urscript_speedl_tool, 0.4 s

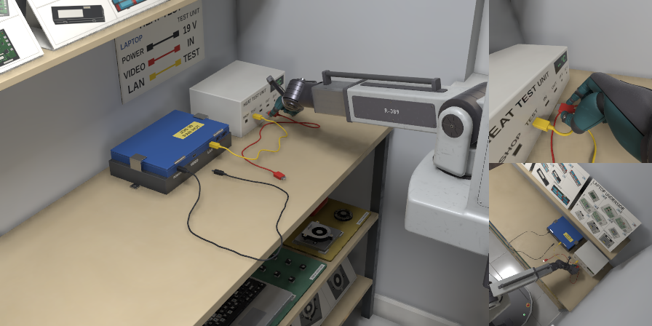R 77 1014 2044, -54 76 35, 54 -1 84, 0, tips 16 33 121, 16 62 122, 7 32 70, -8 28 64, -17 31 57. Base. Camera 1074, -1 51 86, 100 2 0

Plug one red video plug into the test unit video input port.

speedl(in_tool([0.041, 0.009, 0.036, -0.03, 0.00, 0.03]), a=5)
rq_move(255)
set_thumb([0.004, -0.002, -0.001])
set_index([0.000, 0.000, 0.000])
set_middle([0.000, 0.000, 0.000])
set_ring([0.000, 0.000, 0.000])
set_little([0.000, 0.000, 0.000])
set_base([0.000, 0.000, 0.000])
